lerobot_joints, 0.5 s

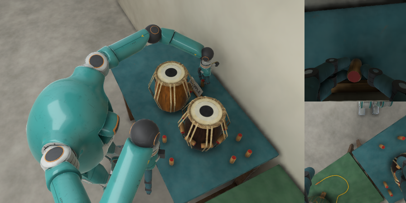R joints 116 76 -52 110 121 -115 -20, 381 -218 1173, 0 0 -100, 0 100 0, 126, tips 0 -75 146, 12 74 147, -12 74 147. L joints 92 71 -95 63 -79 65 -54, 582 472 812, 5 9 -100, 42 -91 -6, 16, tips 0 16 145, 12 -16 146, -12 -18 147. Torso joints 441. Base. Camera 469 -476 1919, -13 56 -81, 99 13 -7
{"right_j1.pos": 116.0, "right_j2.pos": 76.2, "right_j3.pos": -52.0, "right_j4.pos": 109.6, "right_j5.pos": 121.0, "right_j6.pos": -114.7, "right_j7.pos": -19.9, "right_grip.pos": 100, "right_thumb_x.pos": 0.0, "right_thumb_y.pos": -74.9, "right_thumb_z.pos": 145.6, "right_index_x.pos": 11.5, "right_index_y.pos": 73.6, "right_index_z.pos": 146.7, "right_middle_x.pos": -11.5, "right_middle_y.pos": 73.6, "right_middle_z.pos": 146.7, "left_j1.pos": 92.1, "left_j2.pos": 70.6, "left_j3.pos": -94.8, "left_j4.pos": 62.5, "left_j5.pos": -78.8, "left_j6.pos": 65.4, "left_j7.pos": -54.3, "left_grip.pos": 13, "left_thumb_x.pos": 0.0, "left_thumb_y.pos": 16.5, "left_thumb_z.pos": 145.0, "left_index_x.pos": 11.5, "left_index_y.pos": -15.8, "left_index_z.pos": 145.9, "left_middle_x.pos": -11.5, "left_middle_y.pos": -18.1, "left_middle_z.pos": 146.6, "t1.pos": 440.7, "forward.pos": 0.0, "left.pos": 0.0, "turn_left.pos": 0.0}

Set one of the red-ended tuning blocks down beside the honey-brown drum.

{"right_j1.pos": 116.0, "right_j2.pos": 76.2, "right_j3.pos": -52.0, "right_j4.pos": 109.6, "right_j5.pos": 121.1, "right_j6.pos": -114.7, "right_j7.pos": -19.9, "right_grip.pos": 100, "right_thumb_x.pos": 0.0, "right_thumb_y.pos": -74.9, "right_thumb_z.pos": 145.6, "right_index_x.pos": 11.5, "right_index_y.pos": 73.6, "right_index_z.pos": 146.8, "right_middle_x.pos": -11.5, "right_middle_y.pos": 73.6, "right_middle_z.pos": 146.8, "left_j1.pos": 93.5, "left_j2.pos": 71.8, "left_j3.pos": -94.5, "left_j4.pos": 63.7, "left_j5.pos": -79.0, "left_j6.pos": 67.0, "left_j7.pos": -54.1, "left_grip.pos": 0, "left_thumb_x.pos": 0.0, "left_thumb_y.pos": 0.8, "left_thumb_z.pos": 138.7, "left_index_x.pos": 11.5, "left_index_y.pos": -3.0, "left_index_z.pos": 141.4, "left_middle_x.pos": -11.5, "left_middle_y.pos": -1.2, "left_middle_z.pos": 140.5, "t1.pos": 440.7, "forward.pos": 0.0, "left.pos": 0.0, "turn_left.pos": 0.0}
